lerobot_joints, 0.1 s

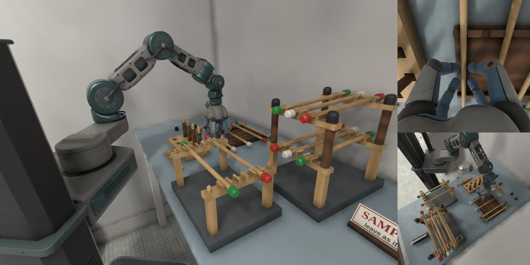R joints -2 53 49 83 0 48 51, 511 -355 38, 0 0 -100, -22 -98 0, 32, tips 0 -26 157, 26 0 157, 0 26 158, -26 0 157. Torso joints 590. Base. Camera -411 -436 431, 91 17 -37, 15 -98 -10
{"j1.pos": -1.8, "j2.pos": 53.4, "j3.pos": 49.3, "j4.pos": 82.9, "j5.pos": 0.1, "j6.pos": 47.8, "j7.pos": 51.1, "grip.pos": 20, "thumb_x.pos": 0.0, "thumb_y.pos": -25.5, "thumb_z.pos": 157.3, "index_x.pos": 26.0, "index_y.pos": 0.0, "index_z.pos": 157.5, "middle_x.pos": 0.0, "middle_y.pos": 25.8, "middle_z.pos": 157.6, "ring_x.pos": -25.9, "ring_y.pos": 0.0, "ring_z.pos": 157.4, "t1.pos": 589.8, "forward.pos": 0.0, "left.pos": 0.0, "turn_left.pos": 0.0}

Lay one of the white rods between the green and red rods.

{"j1.pos": -1.7, "j2.pos": 53.2, "j3.pos": 50.3, "j4.pos": 82.9, "j5.pos": 0.1, "j6.pos": 46.7, "j7.pos": 50.8, "grip.pos": 15, "thumb_x.pos": 0.0, "thumb_y.pos": -20.7, "thumb_z.pos": 157.3, "index_x.pos": 21.1, "index_y.pos": 0.0, "index_z.pos": 157.5, "middle_x.pos": 0.0, "middle_y.pos": 20.9, "middle_z.pos": 157.6, "ring_x.pos": -21.0, "ring_y.pos": 0.0, "ring_z.pos": 157.4, "t1.pos": 589.9, "forward.pos": 0.0, "left.pos": 0.0, "turn_left.pos": 0.0}
